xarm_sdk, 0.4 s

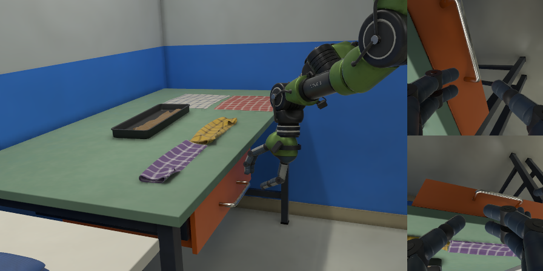R 348 -106 880, 43 14 -89, -35 94 -3, 22, tips 0 -20 145, 12 18 146, -12 19 147. L 383 46 781, 59 1 -81, -76 33 -56, 40, tips 0 29 146, 12 -28 147, -12 -28 147. Base. Camera 123 1031 1204, 37 -88 -28, -93 -37 -5
right.set_servo_cartesian([347.9, -106.4, 879.8, -178.2, 26.9, -158.5])
right.set_gripper_position(149)
right.move_thumb(0.0, -20.4, 144.9)
right.move_index(11.5, 18.5, 146.4)
right.move_middle(-11.5, 19.0, 146.6)
left.set_servo_cartesian([383.3, 46.5, 780.8, -145.3, 11.6, -105.2])
left.set_gripper_position(267)
left.move_thumb(0.0, 29.1, 145.7)
left.move_index(11.5, -27.6, 146.6)
left.move_middle(-11.5, -27.7, 146.6)
base.move(0.0, 0.0, 0.0)

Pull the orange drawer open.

right.set_servo_cartesian([347.7, -106.3, 879.9, -178.2, 26.9, -158.5])
right.set_gripper_position(151)
right.move_thumb(0.0, -21.1, 144.9)
right.move_index(11.5, 18.8, 146.5)
right.move_middle(-11.5, 19.4, 146.6)
left.set_servo_cartesian([400.6, 22.1, 750.8, -138.9, 2.8, -92.6])
left.set_gripper_position(268)
left.move_thumb(0.0, 29.1, 145.6)
left.move_index(11.5, -27.7, 146.5)
left.move_middle(-11.5, -27.9, 146.6)
